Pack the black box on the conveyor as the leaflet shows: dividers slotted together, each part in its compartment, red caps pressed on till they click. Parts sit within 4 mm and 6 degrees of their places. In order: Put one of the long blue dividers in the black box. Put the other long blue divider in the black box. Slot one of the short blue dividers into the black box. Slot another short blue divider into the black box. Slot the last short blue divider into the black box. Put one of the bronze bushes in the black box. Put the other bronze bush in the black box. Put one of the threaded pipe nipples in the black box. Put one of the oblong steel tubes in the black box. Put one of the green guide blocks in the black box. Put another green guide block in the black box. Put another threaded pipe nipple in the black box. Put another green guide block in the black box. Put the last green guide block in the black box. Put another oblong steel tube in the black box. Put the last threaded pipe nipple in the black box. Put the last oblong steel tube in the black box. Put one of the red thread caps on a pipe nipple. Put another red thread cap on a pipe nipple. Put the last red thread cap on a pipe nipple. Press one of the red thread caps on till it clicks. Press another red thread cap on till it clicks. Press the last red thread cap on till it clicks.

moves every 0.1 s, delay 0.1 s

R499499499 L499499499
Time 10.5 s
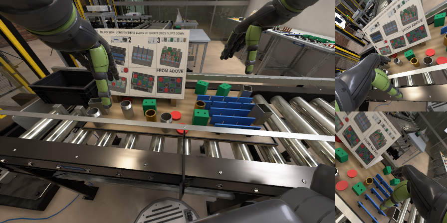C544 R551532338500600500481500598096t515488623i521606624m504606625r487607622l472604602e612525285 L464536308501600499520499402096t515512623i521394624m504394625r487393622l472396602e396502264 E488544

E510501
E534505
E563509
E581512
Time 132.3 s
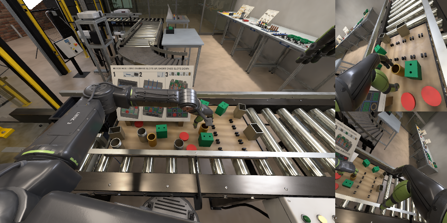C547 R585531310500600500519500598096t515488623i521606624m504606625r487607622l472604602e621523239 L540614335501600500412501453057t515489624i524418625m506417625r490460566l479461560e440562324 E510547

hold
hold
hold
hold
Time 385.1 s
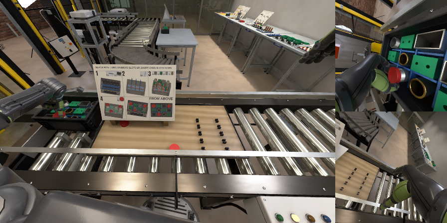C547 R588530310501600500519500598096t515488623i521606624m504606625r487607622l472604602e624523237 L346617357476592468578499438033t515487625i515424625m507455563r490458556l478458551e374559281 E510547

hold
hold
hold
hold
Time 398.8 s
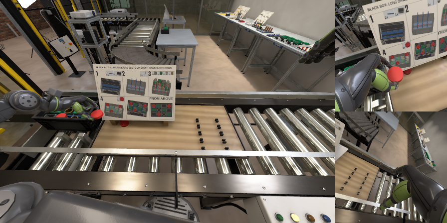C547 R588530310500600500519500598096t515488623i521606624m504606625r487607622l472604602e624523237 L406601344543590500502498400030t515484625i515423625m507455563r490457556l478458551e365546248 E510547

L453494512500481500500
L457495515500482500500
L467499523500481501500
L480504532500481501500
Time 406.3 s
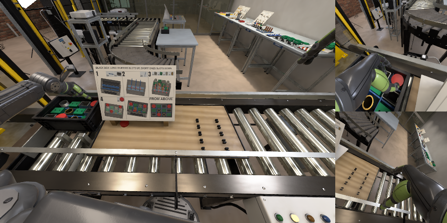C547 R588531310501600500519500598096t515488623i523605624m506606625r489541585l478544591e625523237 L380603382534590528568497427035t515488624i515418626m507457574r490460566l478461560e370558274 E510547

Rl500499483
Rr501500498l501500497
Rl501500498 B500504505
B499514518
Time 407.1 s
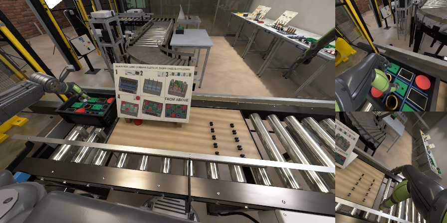C547 R587531310500600500519500598096t515488623i524605624m506606625r490540567l479538561e625523234 L379603382533590528568498427035t515488624i515418626m507457574r490460566l478461560e372558277 E510547

Rl500501499 B497542554
B498532541
B499518523
hold
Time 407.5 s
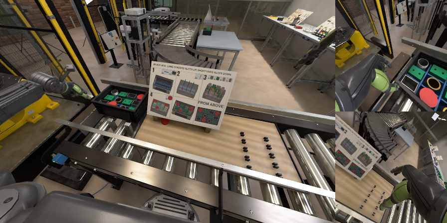C547 R588530309501600500519500598096t515488623i524605624m506606625r490540567l479539559e628524236 L381604382534590528568497427035t515488624i515418626m507457574r490460566l478461560e373558273 E510547

hold
hold
hold
hold
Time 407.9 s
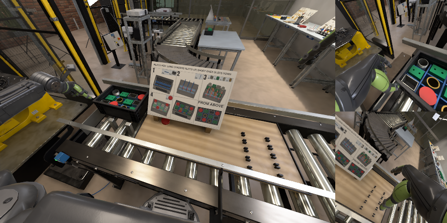C547 R588531310500600500519500598096t515488623i524605624m506606625r490540567l479539559e623524237 L380602382533590528568498427035t515488624i515418626m507457574r490460566l478461560e369558275 E510547

hold
hold
hold
hold
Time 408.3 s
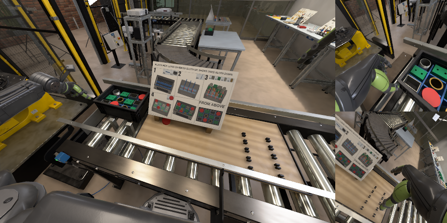C547 R588530310501600500519500598096t515488623i524605624m506606625r490540567l479539559e625523237 L381603382534590528568497427035t515488624i515418626m507457574r490460566l478461560e371558274 E510547

hold
R495499504t500511501i500485501m500488500 L500499499
R488499511
R480499522501501500500t500513501i500487500m500488500
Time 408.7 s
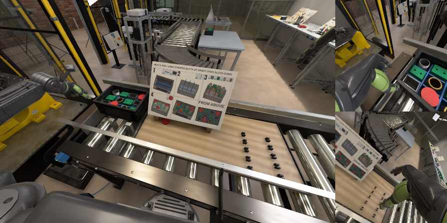C547 R586530311500600500519500598091t515493624i524597626m506600625r490540567l479539559e624523238 L380603382534590528568497427035t515488624i515418626m507457574r490460566l478461560e370558275 E510547

R473500531502502500500t500512500i500490500m500488500
R469500535t500513500i500488500m500488500
R468500537502501500500t500512500m500488500
R468499537503502500500t500504500i500496500m500495500e475483532
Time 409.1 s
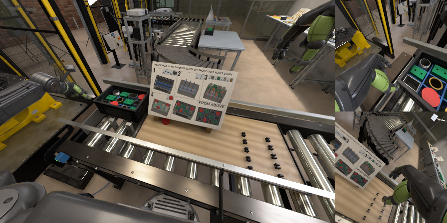C547 R575530325501600501521499598060t515508624i524582626m506585625r490540567l479539559e618517249 L380603382534590528568497427035t515488624i515418626m507457574r490460566l478461560e370558274 E510547

R468500537t500504500i500498500m500495500e472484531
R468501536502502500500t500503500
R468504536503502500500i500497500r500500499
R469508536t501513498i499493499m500493498r500500497l500500498
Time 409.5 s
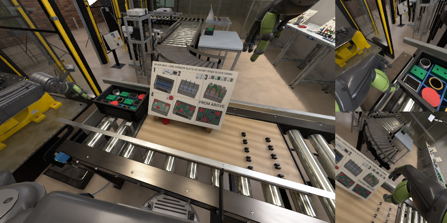C547 R561531342501600504524496597050t515514624i524579626m506579625r490540567l479539559e607510263 L380603382534590528568497427035t515488624i515418626m507457574r490460566l478461560e370558274 E510547

R470514536502501500500t500503500i500498500m500498500r500500499l500499500
R471517535502502500500t500499500i500502500m500501500l500500501
R470518534503502500500r500500501
R470517534
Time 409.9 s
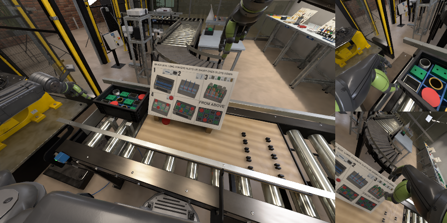C547 R548537359502600506526494596044t515518624i524577625m506577625r490540565l478539559e594510276 L380603382534590528568497427035t515488624i515418626m507457574r490460566l478461560e371558274 E510547

R470518534502501499500
R471518533503502499500
R473519532503502500500
R479520524
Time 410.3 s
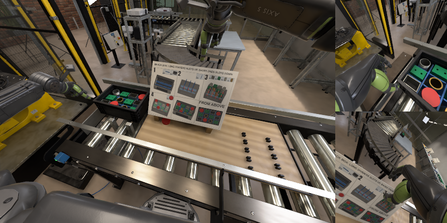C547 R535545374503600509528491596048t515516624i524578625m506579625r490540566l478539560e579513288 L381603382534590528568497427035t515488624i515418626m507457574r490460566l478461560e371558274 E510547

R486521516
R494518507
R500512501
R502505498
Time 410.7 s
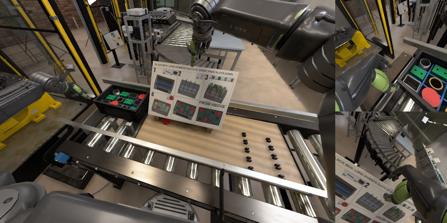C547 R530554381503600509529490595048t515516624i524578625m506579625r490540566l478539560e571518293 L381603382534590528568497427035t515488624i515418626m507457574r490460566l478461560e371558273 E510547

hold
R500499498501500500500
R500499499
hold
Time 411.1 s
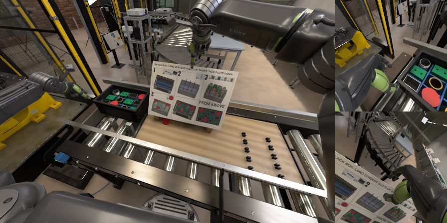C547 R530555381503599510529489595048t515516624i524578625m506579625r490540566l478539560e571519294 L381603382534590528568497427035t515488624i515418626m507457574r490460566l478461560e371558274 E510547

hold
R502501499
R503504499
R504509500
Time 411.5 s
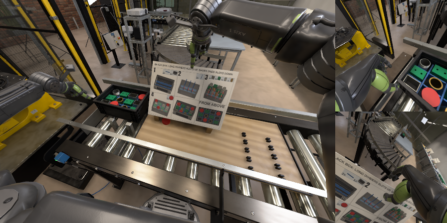C547 R530555381503599510529489595048t515516624i524578625m506579625r490540566l478539560e571519294 L381603382534590528568497427035t515488624i515418626m507457574r490460566l478461560e371558274 E510547

R503514500
R502517500
R501517499
R501513498
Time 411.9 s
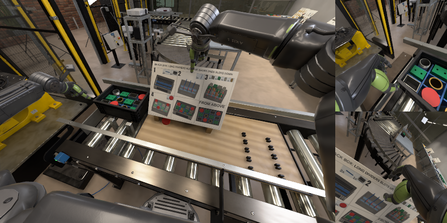C547 R531562382503599510529489595048t515516624i524578625m506579625r490540566l478539560e573521294 L381603382534590528568497427035t515488624i515418626m507457574r490460566l478461560e371558274 E510547

R501508498
R501503498
hold
hold
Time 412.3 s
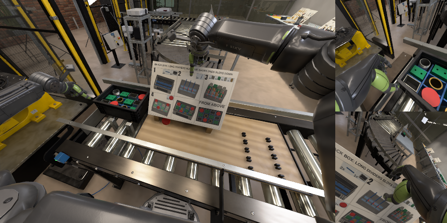C547 R531565382503599510529489595048t515516624i524578625m506579625r490540566l478539560e574523295 L381603382534590528568497427035t515488624i515418626m507457574r490460566l478461560e371558274 E510547

Rt500506500i500495500m500495500
hold
Ri500495500
Rt500504500i500495500m500495500
Rt500503500i500495500m500495500
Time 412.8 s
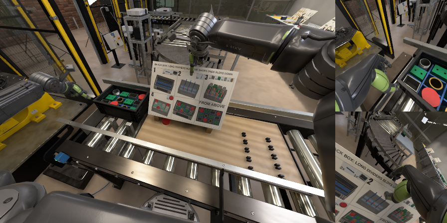C547 R531565382503599510529489595037t515521624i524573625m506574625r490540566l478539560e574523295 L381603382534590528568497427035t515488624i515418626m507457574r490460566l478461560e371558273 E510547

Rt500503500i500495500
Rt500504500i500495500m500495500
Rt500504500i500495500m500495500
Rt500504500i500495500
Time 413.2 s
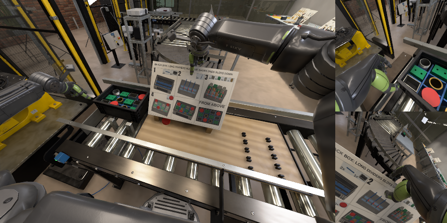C547 R531565382503599510529489595029t515524624i524568625m506569625r490540566l478539560e574523295 L381603382534590528568497427035t515488624i515418626m507457574r490460566l478461560e371558274 E510547

Rt500504500i500495500m500495500
Rt500504500i500495500m500495500
Rt500504500i500495500m500495500
Rt500504500i500495500m500495500
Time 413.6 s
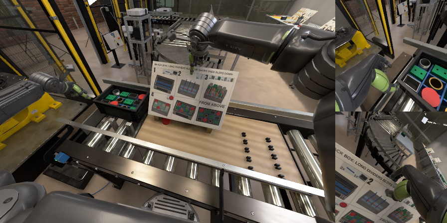C547 R531565382503599510529489595017t516529624i524561626m506562625r490540566l478539560e574523295 L381603382534590528568497427035t515488624i515418626m507457574r490460566l478461560e371558273 E510547

Rt499504500i500494500m500495500
Rt499504500i500500499m500495500
Rt500505500i500501499m500495500
Rt500505500m500495500
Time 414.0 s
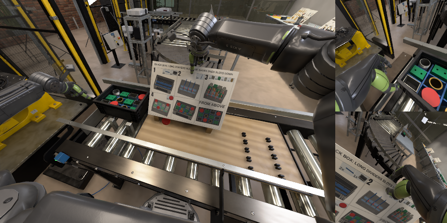C547 R531565382503599510529489595007t515534624i524557625m506556625r490540566l478539560e574523295 L381603382534590528568497427035t515488624i515418626m507457574r490460566l478461560e371558273 E510547

Rt500505500m500499500
Rt500503500i500501500m500500499
Rt501510497i499496499m500494497r500501499l501500499
Rt502519492i498491497m499488494r500500497l501500497
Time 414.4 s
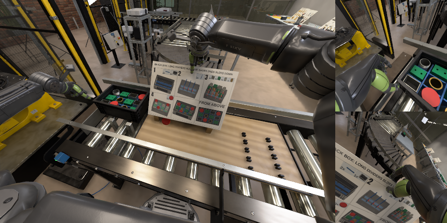C547 R531565382503599510529489595005t515538625i524559625m506556626r490540566l478539560e574523295 L381603382534590528568497427035t515488624i515418626m507457574r490460566l478461560e371558273 E510547

Rt503526487i497487495m499484491
Rr500500497
Rm499484491r500500497l500500498
Rt503524489m498484492l500500498
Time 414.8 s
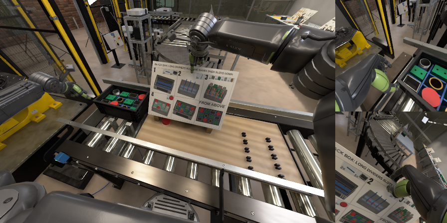C547 R531565382503599510529490595000t515541623i522556624m507554625r491540562l479539557e574523295 L381603382534590528568497427035t515488624i515418626m507457574r490460566l478461560e371558273 E510547

Rr500500497l501500498
Rr500500497l501501498
hold
Ri499490497m496485491r499501498l500500498
